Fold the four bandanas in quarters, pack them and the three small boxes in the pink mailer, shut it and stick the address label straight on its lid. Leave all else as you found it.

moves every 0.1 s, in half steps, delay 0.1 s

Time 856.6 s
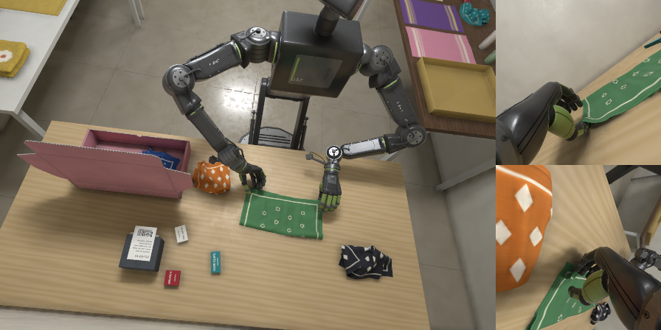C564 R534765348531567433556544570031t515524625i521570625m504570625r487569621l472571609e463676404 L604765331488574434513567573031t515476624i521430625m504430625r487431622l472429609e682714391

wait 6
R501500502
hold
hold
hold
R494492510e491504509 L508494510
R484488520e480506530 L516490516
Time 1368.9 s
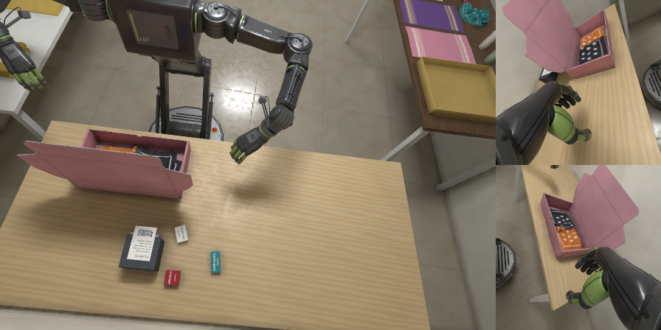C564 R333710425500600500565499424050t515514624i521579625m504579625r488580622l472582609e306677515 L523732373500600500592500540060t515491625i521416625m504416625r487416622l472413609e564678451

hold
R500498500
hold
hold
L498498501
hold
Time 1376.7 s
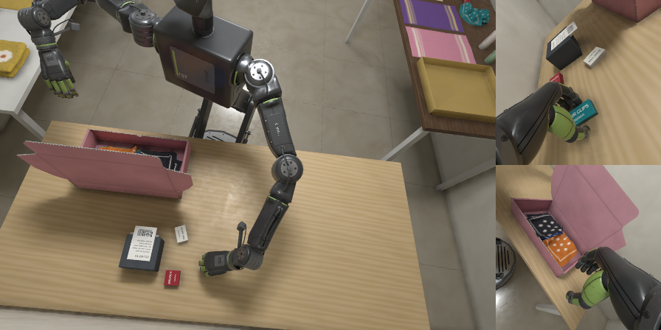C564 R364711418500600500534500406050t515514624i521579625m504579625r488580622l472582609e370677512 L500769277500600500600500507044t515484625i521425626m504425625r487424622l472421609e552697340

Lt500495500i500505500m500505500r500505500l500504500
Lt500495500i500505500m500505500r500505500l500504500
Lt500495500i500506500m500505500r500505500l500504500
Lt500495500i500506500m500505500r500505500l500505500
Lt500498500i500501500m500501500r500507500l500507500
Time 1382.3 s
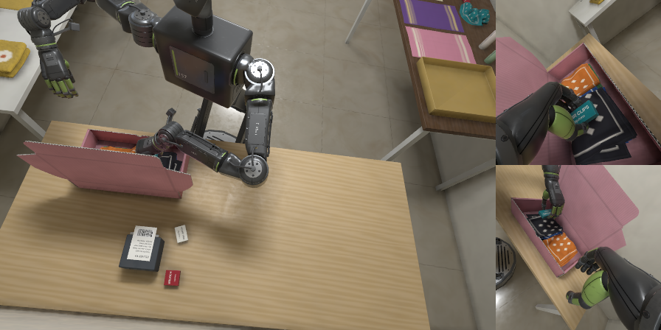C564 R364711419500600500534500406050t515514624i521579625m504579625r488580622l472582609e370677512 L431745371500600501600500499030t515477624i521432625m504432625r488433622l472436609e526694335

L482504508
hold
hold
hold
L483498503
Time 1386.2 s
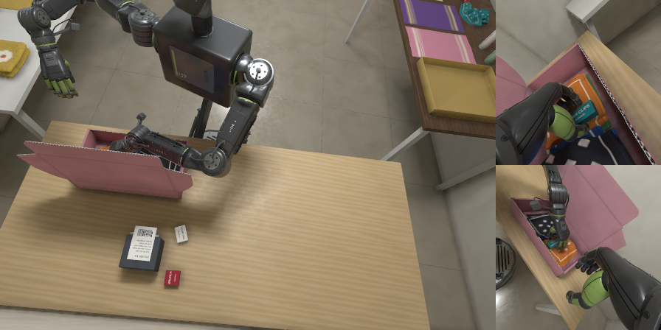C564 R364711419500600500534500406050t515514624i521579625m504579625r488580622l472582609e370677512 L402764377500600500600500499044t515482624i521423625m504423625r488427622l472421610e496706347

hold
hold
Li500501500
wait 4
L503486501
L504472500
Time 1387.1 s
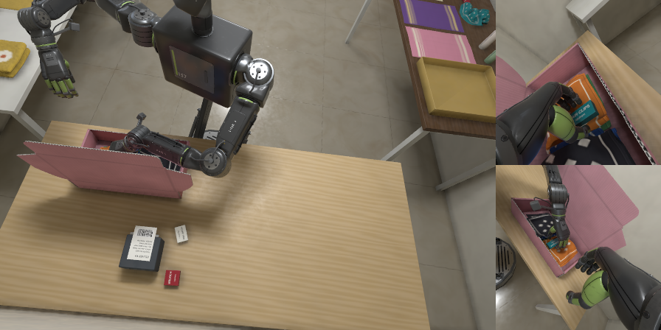C564 R364711419500600500534500406050t515514624i521579625m504579625r488580622l472582609e370677512 L402764377500600500600500499046t515484624i521423625m504422625r487422622l472420610e496705346

L506458499
L508454498
L506458499
L505470502
L503484501
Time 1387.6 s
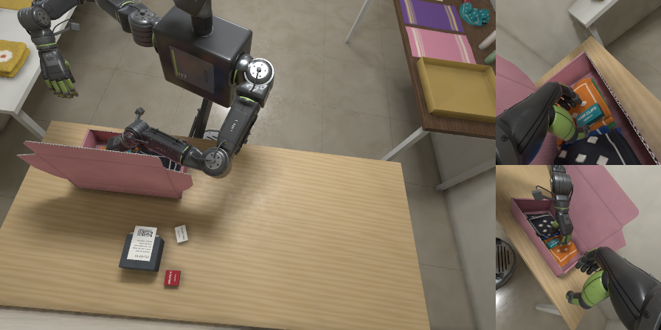C564 R364711419500600500534500406050t515514624i521579625m504579625r488580622l472582609e370677512 L403755376500600500600500499046t515484624i521423625m504422625r487422622l472420610e497701344

hold
hold
hold
L522488499t500507500i500493500m500493500r500493500l500493500
L543478495
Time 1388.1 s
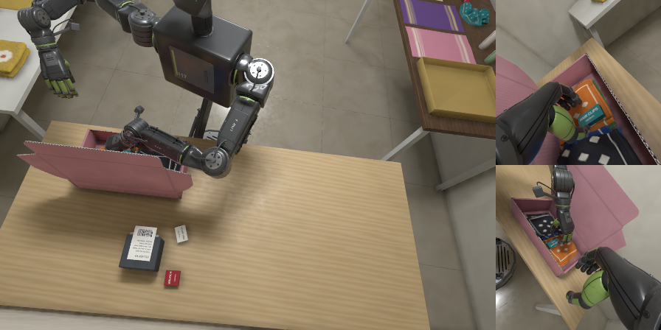C564 R364711419500600500534500406050t515514624i521579625m504579625r488580622l472582609e370677512 L405752376500600500600500499049t515485624i521422625m504421625r487421622l472418610e498700343

L564470487m500495500e550478475
L579468486
L584468483
L586472482
L584480483
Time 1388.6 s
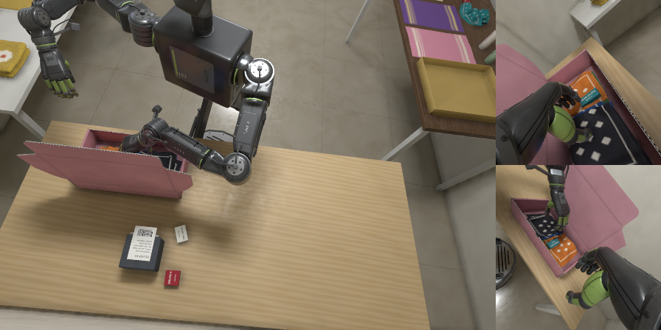C564 R365711418500600500534500406050t515514624i521579625m504579625r488580622l472582609e370677512 L422745372499600500600501499060t515491624i521416625m504416625r487416622l472413610e513695337

L584488483
L586494482501500497500
L587498479e590484501
L589498478e595480507
L589498478
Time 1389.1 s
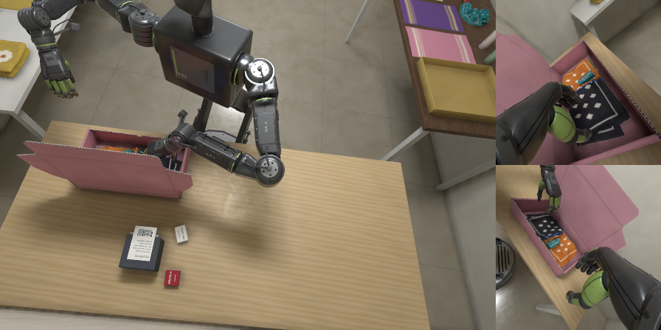C564 R364711419500600500534500406050t515514624i521579625m504579625r488580622l472582609e370677512 L446743367500600500600500499060t515491624i521416625m504416625r487416622l472413610e537692335

L588498477
L588500477
L585500476
L586500473
L586498470
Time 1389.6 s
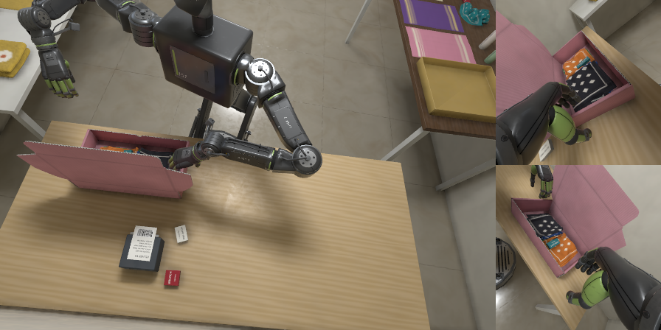C564 R364711419500600500534500406050t515514624i521579625m504579625r488580622l472582609e370677512 L472743359500600499600500499060t515491624i521416625m504416625r487416622l472413610e570686346

L590498468
L597500464
L597502460
L583502456
L562502452
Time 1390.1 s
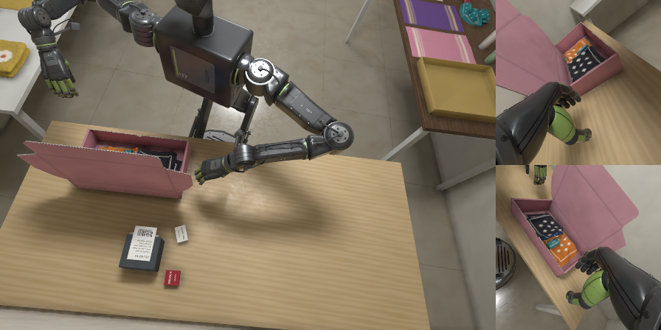C564 R365710419500600500534500406050t515514624i521579625m504579625r488580622l472582609e370677512 L497743349500600499600500500060t515491624i521416625m504416625r487416622l472413610e592680364

L532502443500498500500
L510504432502494499500
L497506417502490499500
L495506404500490500500
L495508400500490500500e466502459
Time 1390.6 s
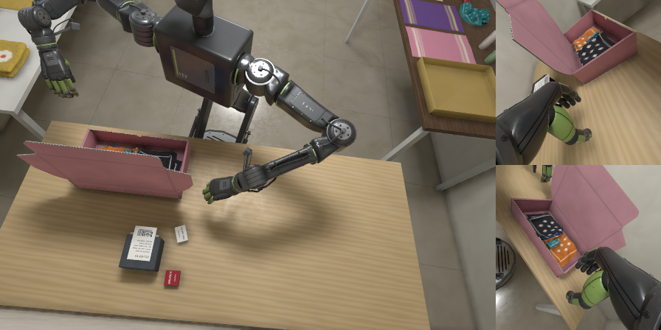C564 R365711419500600500534500406050t515514624i521579625m504579625r488580622l472582609e370677512 L500744332500600501600500505060t515491624i521416625m504416625r487416622l472413610e591680363

L494510403500488500500
L492508415500488500500
L487510432500488500500
L463512442503486501500
L437514453507486501500
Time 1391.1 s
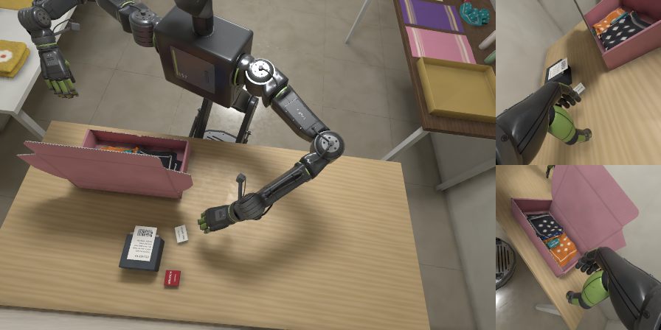C564 R365711419500600500534500406050t515514624i521579625m504579625r488580622l472582609e370677512 L497747308499600502599500516060t515491624i521416625m504416625r487416622l472413610e581682353

L415518463508486502500
L405522473508486502500
L410528486505488502500e423510460
L423534497503492501500e434514472
L445532503e452516483
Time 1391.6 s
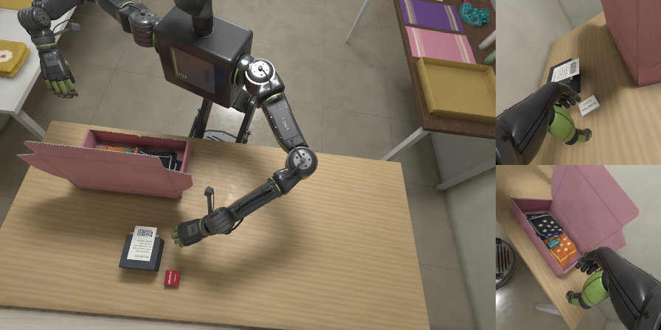C564 R364711418500600500534500406050t515514624i521579625m504579625r488580622l472582609e370677512 L472755301497599510596500528060t515491624i521416625m504416625r487416622l472413610e557688339

L467528507
L486514503
hold
hold
hold
hold
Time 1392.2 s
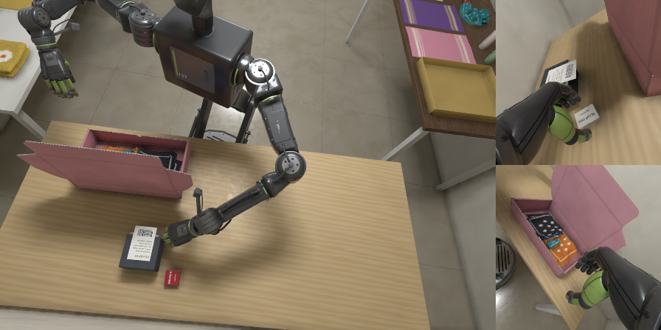C564 R364711419500600500534500406050t515514624i521579625m504579625r488580622l472582609e370677512 L467759301497599510596500528060t515491624i521416625m504416625r487416622l472413610e553690338

L501506502
L501514502
L498520501
L498524501
L498526501
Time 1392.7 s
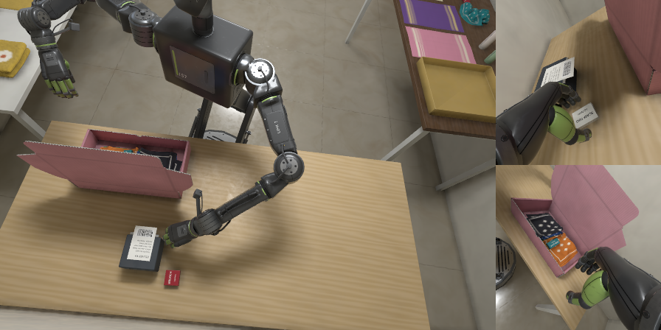C564 R364711418500600500534500406050t515514624i521579625m504579625r488580622l472582609e370677512 L466764301497599510596500528060t515491624i521416625m504416625r487416622l472413610e552692338

L497526504
L498520501
L500512500
L501504502
hold
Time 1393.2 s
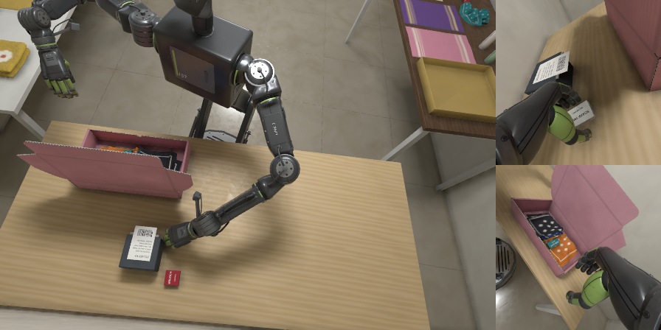C564 R364711419500600500534500406050t515514624i521579625m504579625r488580622l472582609e370677512 L466769301497599510596500528060t515491624i521416625m504416625r487416622l472413610e550695339

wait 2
Lt500493500i500505500m500505500r500505500l500504500
hold
Li500505500m500505500r500505500l500503500
Lt500496500i500505500m500505500r500505500l500503500
Lt500496500i500505500m500505500r500505500l500504500
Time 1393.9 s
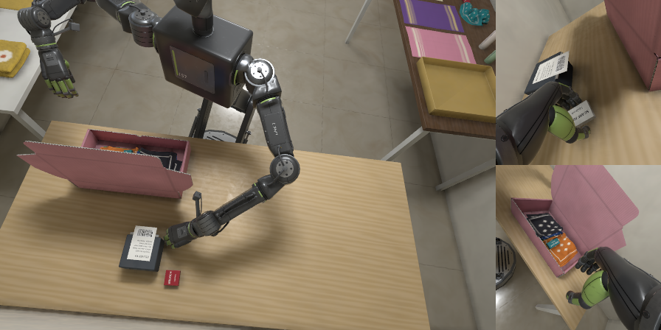C564 R364711419500600500534500406050t515514624i521579625m504579625r488580622l472582609e370677512 L466769301497599510596500528048t515484624i521421625m504421625r487421622l472417610e550695339

Li500505500m500505500r500505500
Lt500496500i500505500m500505500r500505500l500503500
Lt500496500i500505500m500505500r500506500l500503500
Li500505500m500505500r500506500l500503500
Lt500498500i500502500m500501500r500505500l500508500
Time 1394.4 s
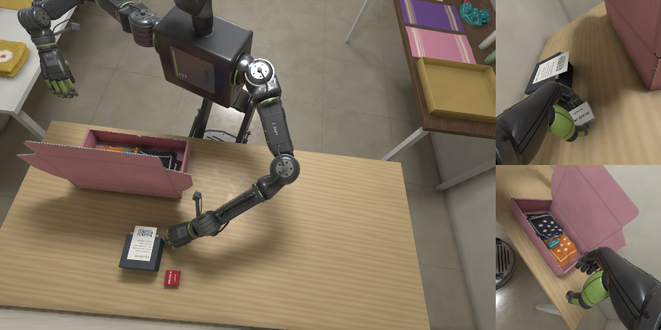C564 R364711419500600500534500406050t515514624i521579625m504579625r488580622l472582609e370677512 L466769301497599510596500528038t515481625i521428626m504428625r487428622l472422610e550695339

Lt500492498i500503499r500501499l500508500
Lt500486497i500505498m500501499r500502499
Lt500484497i500507499m500503499
Li500509498m500505498r500502500l500502500
Lm500505499
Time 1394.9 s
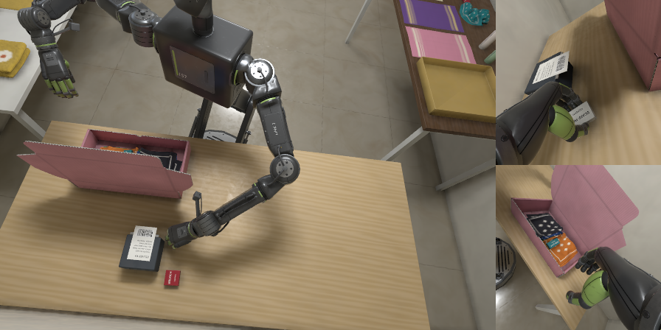C564 R364711419500600500534500406050t515514624i521579625m504579625r488580622l472582609e370677512 L466769301497599510596500528035t516479624i521429626m504429625r487430622l472431610e550695339

hold
hold
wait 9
L504476500
L507450501
L522438502498502501500t499485497i499508499m500504499r501503499
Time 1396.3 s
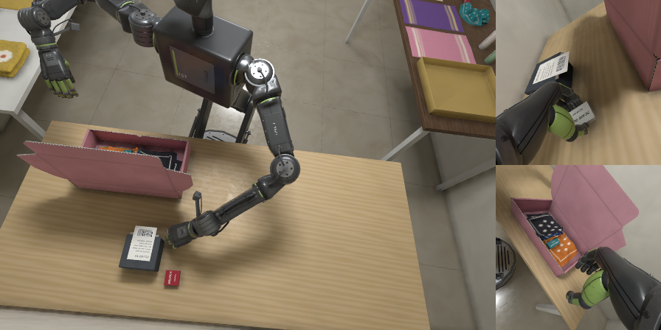C564 R364711418500600500534500406050t515514624i521579625m504579625r488580622l472582609e370677512 L466765301497599510596500528035t516479624i521429625m504429625r487430622l472432610e552693338

L541438504497506499500e543462508
L570444507496508497500
L591452511495510498500
L597462517496512500500
L590466526496514500500
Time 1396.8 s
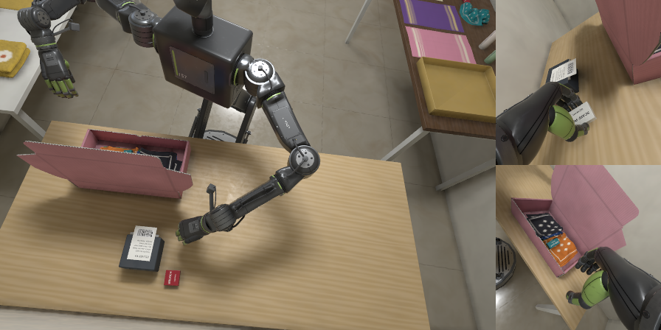C564 R364711419500600500534500406050t515514624i521579625m504579625r488580622l472582609e370677512 L480752303499600506597500523035t515479624i521429626m504429625r488430622l472432610e565686343

L583472546495518498500
L574476564495520498500
L549484576495516498500
L524490585497512499500
L508494596500510500500
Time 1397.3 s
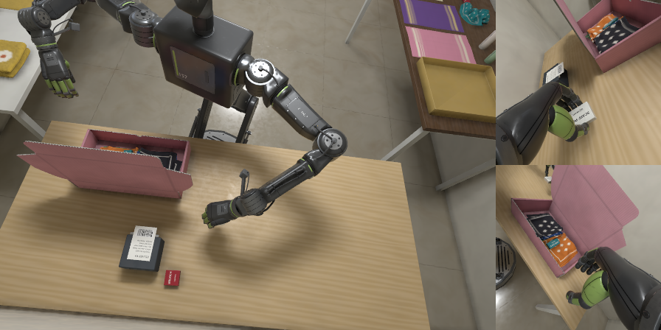C564 R365711419500600500534500406050t515514624i521579625m504579625r488580622l472582609e370677512 L500745316500600500600500508035t515479624i521429626m504429625r488430622l472432610e585682356

L503496604502508499500
L499496601502506499500
L494496588501506502500
L481496572
L461498558502502499500e487502480
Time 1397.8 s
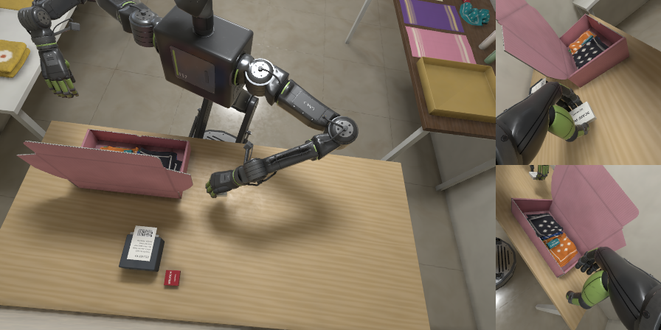C564 R365711419500600500534500406050t515514624i521579625m504579625r488580622l472582609e370677512 L500744344500600499600500500035t515479624i521429626m504429625r488430622l472432610e593680366

L433498549e457510448
L410496541e434516427
L402498538e417520420
L403498536
L407498534
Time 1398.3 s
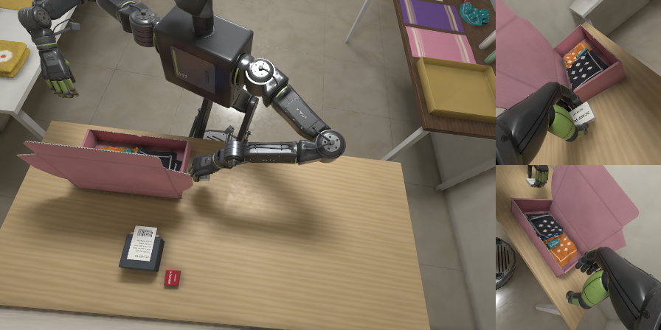C564 R365711419500600500534500406050t515514624i521579625m504579625r488580622l472582609e370677512 L482743356500600500600500499035t515479624i521429626m504429625r488430622l472432610e580683352

L410498532
L413498528
L412498526
L412498526
L413500525
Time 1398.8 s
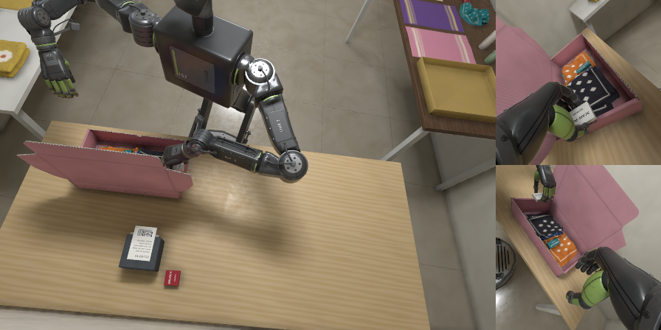C564 R364711419500600500534500406050t515514624i521579625m504579625r488580622l472582609e370677512 L453743365500600501600500499035t515479624i521429626m504429625r488430622l472432610e545691336

L413512521e398516490
L415528520e403520499
L431546516
L451558511t499486497i500508498r500502500
L474556507
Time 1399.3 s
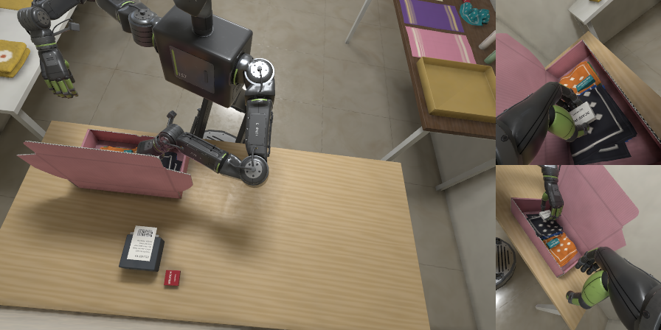C564 R364711419500600500534500406050t515514624i521579625m504579625r488580622l472582609e370677512 L432750370501600501600499500035t515479624i521429626m504429625r488430622l472432610e525696336

L495546503
L503526501
L503508501
L503498501498500501500
L503498501
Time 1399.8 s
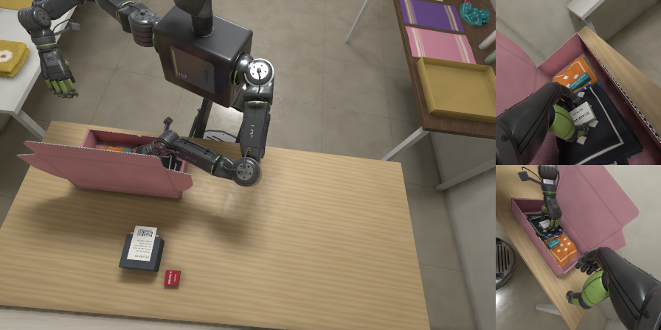C564 R364711419500600500534500406050t515514624i521579625m504579625r488580622l472582609e370677512 L428760371500600500600500500035t515479624i521429626m504429625r488430622l472432610e521703338

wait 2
L503498501
L503500501
L503504501
L501508502
L501510502
